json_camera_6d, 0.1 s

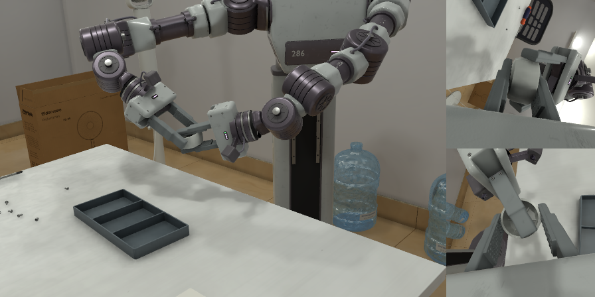R -65 -22 1060, 77 62 -11, -48 46 -75, 54. L -94 -14 1071, -93 20 31, -30 -89 -35, 26. Camera 488, -4 -94 -34
{"right": {"position": [-0.065, -0.022, 1.060], "rotation": [0.417, -0.635, -0.651, -0.478, 0.456, -0.751], "gripper": 0.054}, "left": {"position": [-0.094, -0.014, 1.071], "rotation": [-0.203, 0.418, -0.885, -0.304, -0.886, -0.349], "gripper": 0.026}}

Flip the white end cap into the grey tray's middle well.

{"right": {"position": [-0.065, -0.021, 1.060], "rotation": [0.417, -0.634, -0.651, -0.478, 0.456, -0.751], "gripper": 0.078}, "left": {"position": [-0.094, -0.014, 1.071], "rotation": [-0.201, 0.418, -0.886, -0.302, -0.887, -0.350], "gripper": 0.020}}
